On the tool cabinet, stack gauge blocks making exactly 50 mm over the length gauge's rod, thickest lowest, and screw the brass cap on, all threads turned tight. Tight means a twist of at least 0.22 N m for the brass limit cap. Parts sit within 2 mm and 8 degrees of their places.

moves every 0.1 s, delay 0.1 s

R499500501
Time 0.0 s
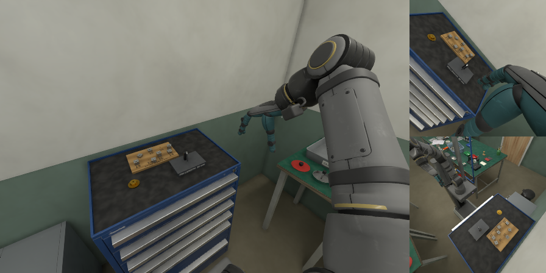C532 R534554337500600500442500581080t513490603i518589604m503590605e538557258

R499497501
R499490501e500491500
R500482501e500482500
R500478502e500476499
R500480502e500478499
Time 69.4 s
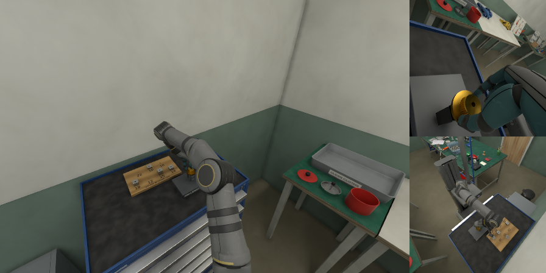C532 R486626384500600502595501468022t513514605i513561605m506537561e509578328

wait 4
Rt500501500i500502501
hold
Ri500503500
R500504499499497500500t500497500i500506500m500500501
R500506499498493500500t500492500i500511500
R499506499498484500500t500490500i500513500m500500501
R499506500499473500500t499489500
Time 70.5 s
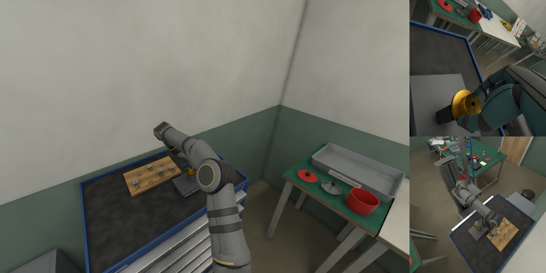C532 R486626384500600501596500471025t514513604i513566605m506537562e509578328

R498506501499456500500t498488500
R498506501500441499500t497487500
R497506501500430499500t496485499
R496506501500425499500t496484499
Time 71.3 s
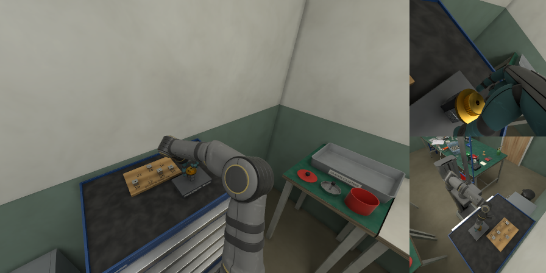C532 R486628385498600500564501577045t511497604i513575605m506537562e526561310

R499501499501422499500t502508501e561514486
R499500500501423500500
R500498501502423501500
R501497502502424502500
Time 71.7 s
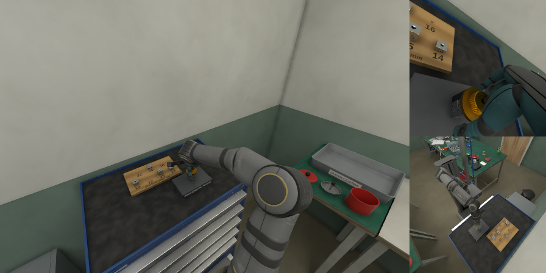C532 R485629384501600498487502599041t513502604i513575605m506537562e542562303

R501498502502423502500t500501500
R501500501501423502500e526576542
R500502500500423502500e499556543
R500503499499423502500e477534543
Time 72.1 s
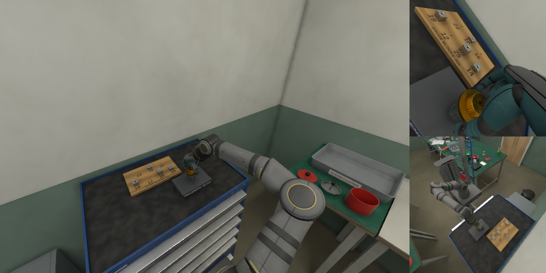C532 R485628385501600500419501559039t513504604i513575605m506537562e559585314

R499502499499423502500e459518543
R498501499500426502500t500504500i500495500e448510541
R498500499500438502500t500509500i500494500
R499499499500454501500t500510500i500494500e456500523
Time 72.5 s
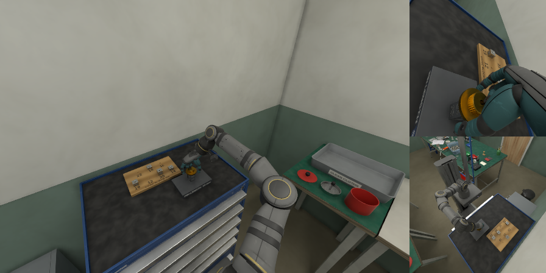C532 R485629384501600499402500482038t513505604i513574605m506537562e550594326

R500498499500473500500t500499500i500494500
Ri499495500
R499499500t499503500i500497500
R499499500500501499500t499510500i500494500m500500498
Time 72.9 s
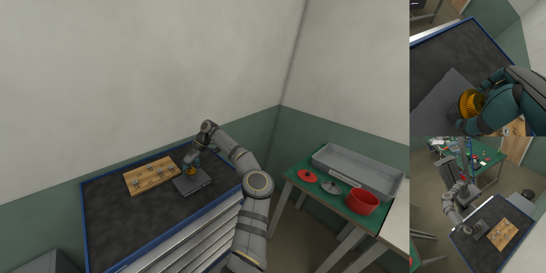C532 R485629384499600499416499445032t514507604i513566605m506537562e540594332

R499499501500511499500t500516499i501489499m500500497
R499499501500524500500
R499499501500543500500t500517498i501487498m500500497
R499499501500559500500t500516498
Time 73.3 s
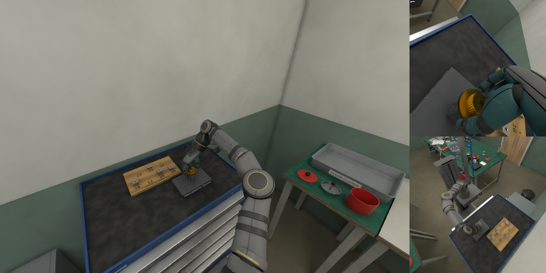C532 R485629384500600499412500452028t514509605i513564605m506537559e542593331

R499498501500570500500m500500497
R499498501500575501500
R500499501501577501500
R500499501501577501500m500500498
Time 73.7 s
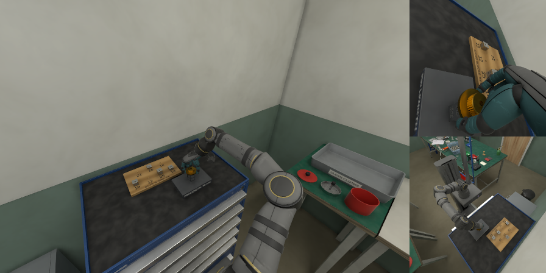C532 R485629384501600499401501517028t514510605i513564605m506537556e553582318

R500500500501577501500
R501502501500576501500
R504501503501575500500t503513498i500489497m500501498
R507499505501574500500i499490498
